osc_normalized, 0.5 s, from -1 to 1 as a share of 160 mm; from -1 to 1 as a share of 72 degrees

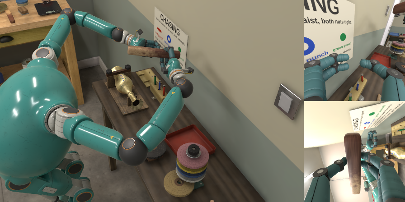R 543 -153 396, 20 98 1, -13 3 -99, 26, tips 0 -23 145, 12 21 146, -12 21 146. L 621 77 257, 58 -79 -17, -81 -59 0, 22, tips 0 20 130, 12 -19 130, -12 -19 131. Base. Camera 3 -1144 1092, 33 69 -64, 90 -43 1

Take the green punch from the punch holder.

[0.000, 0.000, 0.000, 0.000, 0.000, 0.000, 0.82, 0.000, 0.000, 0.000, 0.000, 0.000, 0.000, 0.000, 0.000, 0.000, 0.007, 0.062, -0.638, -0.037, -0.029, -0.285, 0.64, 0.000, 0.000, 0.000, 0.000, 0.000, 0.000, 0.000, 0.000, 0.000, 0.000, 0.000, 0.000]
